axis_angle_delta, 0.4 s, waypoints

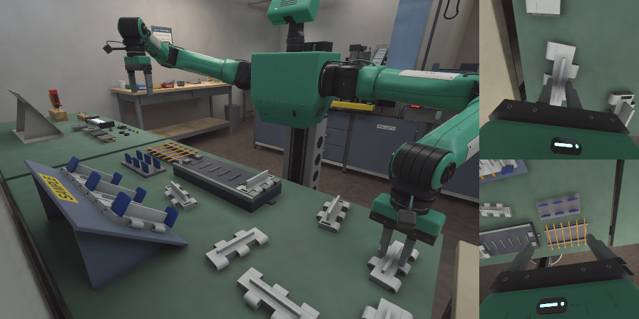R 577 -341 308, 0 0 -100, 0 -100 0, 110. L 524 543 30, 0 0 -100, -11 -99 0, 26. Base. Camera 1035 563 409, -69 -62 -38, -66 75 0

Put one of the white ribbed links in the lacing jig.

right position: 0.0 0.0 0.0; rotation: 0.52 -0.85 0.01 0.1
left position: 0.0 0.0 0.1; rotation: 0.16 0.02 0.99 0.8; gripper: 0.3
base: 0.0 0.0 0.0
